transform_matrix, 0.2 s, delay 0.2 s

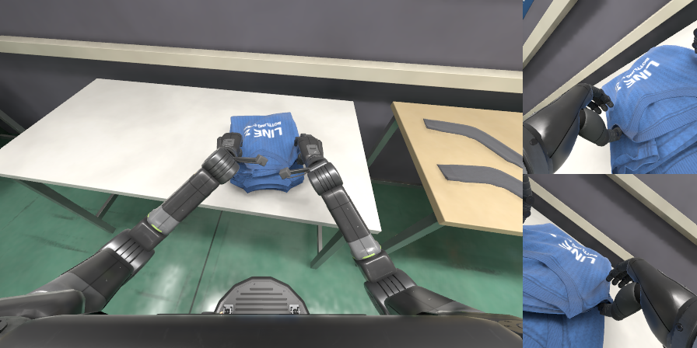R 562 -134 101, 56 7 -83, 83 3 56, 45, tips 15 17 124, 21 76 125, 4 76 125, -12 77 121, -28 78 109. L 551 81 112, 41 -4 -91, -91 -3 -41, 44, tips 15 -18 124, 21 -76 125, 4 -76 125, -13 -77 122, -28 -78 109. Base. Head 0 52. Camera 75 0 613, 60 0 -80, 0 -100 0
right matrix: -0.063 0.828 0.557 0.562 0.997 0.027 0.074 -0.134 0.046 0.560 -0.827 0.101; gripper: 0.045; thumb: 0.015 0.017 0.124; index: 0.021 0.076 0.125; middle: 0.004 0.076 0.125; ring: -0.012 0.077 0.121; little: -0.028 0.078 0.109
left matrix: 0.011 -0.912 0.409 0.551 -0.999 -0.030 -0.040 0.081 0.048 -0.408 -0.912 0.112; gripper: 0.044; thumb: 0.015 -0.018 0.124; index: 0.021 -0.076 0.125; middle: 0.004 -0.076 0.125; ring: -0.013 -0.077 0.122; little: -0.028 -0.078 0.109
base: 0.000 0.000 0.000
head: 0.002 0.906

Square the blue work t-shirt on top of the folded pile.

right matrix: -0.059 0.890 0.453 0.564 0.997 0.032 0.068 -0.134 0.046 0.456 -0.889 0.098; thumb: 0.015 0.016 0.124; middle: 0.004 0.077 0.125; little: -0.028 0.079 0.109
left matrix: 0.023 -0.980 0.198 0.556 -0.998 -0.033 -0.049 0.082 0.054 -0.197 -0.979 0.105; gripper: 0.043; index: 0.021 -0.077 0.125
head: 0.002 0.905
